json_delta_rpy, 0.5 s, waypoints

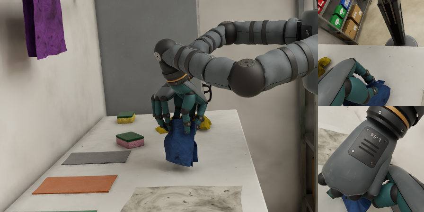R 499 53 115, -1 14 -99, 71 70 9, 0, tips 18 40 124, 21 55 126, 6 54 127, -13 47 121, -28 49 110. L 441 101 114, 18 17 -97, 69 69 24, 1, tips 16 -34 124, 21 -50 126, 8 -50 124, -13 -47 122, -27 -48 109. Camera 380 1201 401, 13 -97 -19, -99 -11 -8

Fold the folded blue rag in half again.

{"right": {"position": {"x": 0.0, "y": 0.1, "z": 0.0}, "grip": 0.20, "thumb": {"thumb_x": -3.1, "thumb_y": -11.3, "thumb_z": 0.5}, "index": {"index_x": -0.2, "index_y": 7.6, "index_z": -1.3}, "middle": {"middle_x": -1.4, "middle_y": 9.1, "middle_z": -1.2}, "ring": {"ring_x": 0.0, "ring_y": 15.4, "ring_z": 0.6}, "little": {"little_x": 0.2, "little_y": 14.7, "little_z": -0.1}}, "left": {"grip": 0.00, "thumb": {"thumb_x": 5.8, "thumb_y": -44.1, "thumb_z": -25.1}, "index": {"index_x": -3.3, "index_y": 25.8, "index_z": -14.0}, "middle": {"middle_x": -3.2, "middle_y": 9.6, "middle_z": -5.5}, "ring": {"ring_x": 1.6, "ring_y": 5.0, "ring_z": -3.0}, "little": {"little_x": -0.3, "little_y": -0.7, "little_z": 0.2}}}
